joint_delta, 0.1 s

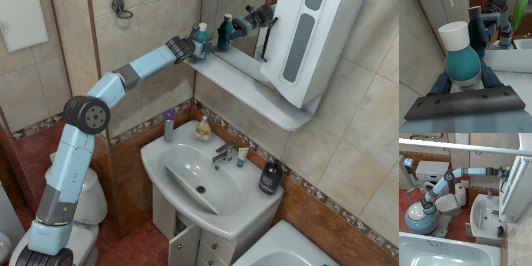R joints -34 41 -36 53 -127 -21 -32, 1106 310 1019, 92 29 -28, 30 -95 0, 63. Camera 106 -637 1780, 54 48 -69, 72 -68 9

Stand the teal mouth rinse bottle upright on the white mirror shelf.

R500498506509504507491491
